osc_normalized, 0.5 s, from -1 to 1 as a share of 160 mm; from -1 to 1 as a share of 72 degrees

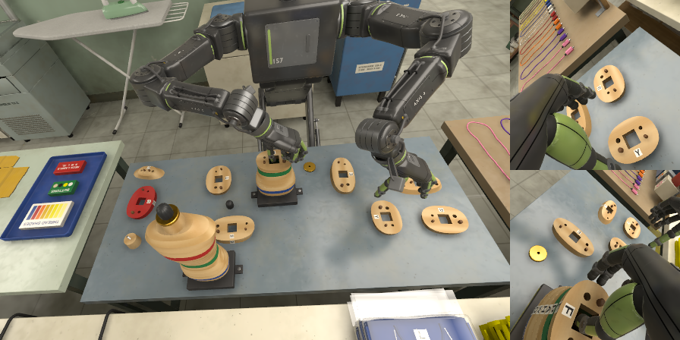R 443 -56 181, 1 -5 -100, -2 100 -5, 47, tips 15 16 125, 24 77 126, 7 78 125, -10 41 62, -21 40 56. L 570 226 153, 0 0 -100, -6 -100 0, 93, tips 15 7 124, 21 -101 126, 4 -101 125, -13 -101 122, -28 -101 104. Base. Camera 917 -83 738, -62 -8 -78, 1 99 -11

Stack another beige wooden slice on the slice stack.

[-0.001, 0.000, 0.179, 0.000, 0.000, 0.000, 0.04, 0.000, 0.000, 0.000, 0.000, 0.000, 0.000, 0.000, 0.000, 0.000, 0.000, -0.003, 0.025, -0.003, 0.001, 0.006, 0.000, 0.000, 0.000, 0.000, 0.000, 0.000, -0.94, 0.000, 0.000, 0.000, 0.000, 0.000, 0.000, 0.000, 0.000, 0.000, 0.000, 0.000, 0.000, 0.000, 0.000, 0.000, 0.000, 0.000, 0.000]
